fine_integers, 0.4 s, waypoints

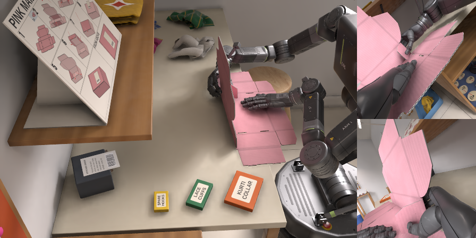R 531 -99 841, -25 89 -39, 87 38 31, 46, tips 15 18 124, 20 79 125, 4 78 125, -13 76 122, -28 78 110. L 375 -34 758, 31 -5 -95, -89 33 -31, 30, tips 55 -104 74, 27 -144 97, 4 -154 102, -18 -144 97, -40 -122 86. Base. Camera 784 1086 1750, -4 -75 -66, -100 7 -2
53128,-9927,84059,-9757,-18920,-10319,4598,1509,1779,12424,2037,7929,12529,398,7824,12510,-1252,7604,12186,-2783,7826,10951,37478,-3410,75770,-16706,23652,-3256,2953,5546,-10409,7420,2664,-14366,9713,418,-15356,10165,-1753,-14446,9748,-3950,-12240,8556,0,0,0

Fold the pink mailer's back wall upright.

53384,-9353,84375,-10974,-17521,-11147,3136,1570,2705,12313,2076,7086,12440,400,7220,12458,-1250,7084,12186,-2788,7304,10950,37338,-3107,74546,-16983,24018,-2309,1425,5540,-10368,7459,2662,-13669,10408,515,-13849,11572,-1752,-14407,9792,-3957,-12196,8611,22,-2,2
